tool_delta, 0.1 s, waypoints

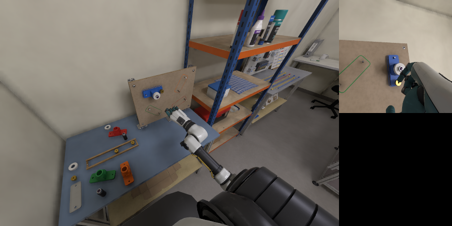R 20 474 537, -19 25 95, -81 -58 -1, 35, tips 15 13 111, 16 81 112, 6 44 74, -10 40 66, -22 40 59. Base. Head -30 42. Camera 1544, 0 67 74, 100 0 0

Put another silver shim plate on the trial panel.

R531467514510512477501t500499500i500500500m500500500r500500500l500500500 B500500500 E505500
